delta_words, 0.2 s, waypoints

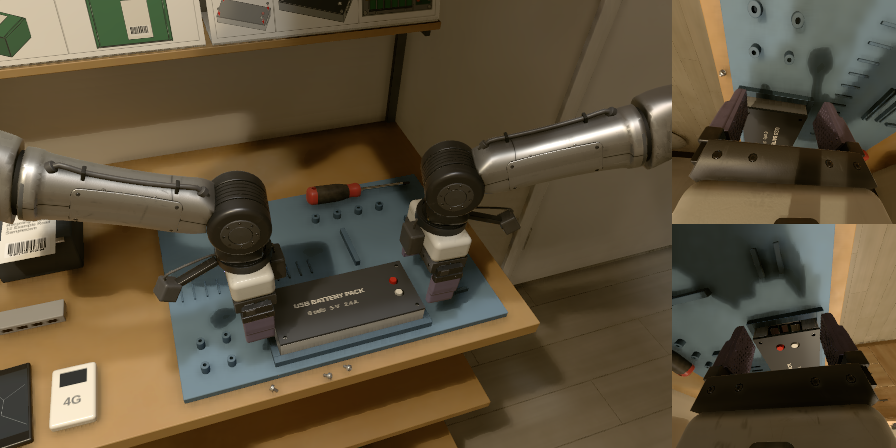R 161 612 543, -2 100 -1, 29 0 -96, 82. L -89 611 469, 3 100 1, -33 0 94, 82. Base. Camera 688, 3 69 72, 100 -4 0

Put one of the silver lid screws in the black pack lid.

R left 40 up 5 near 53 cw 21 tipright 1 close 52 L left 54 up 4 away 68 cw 1 close 53 B499499500
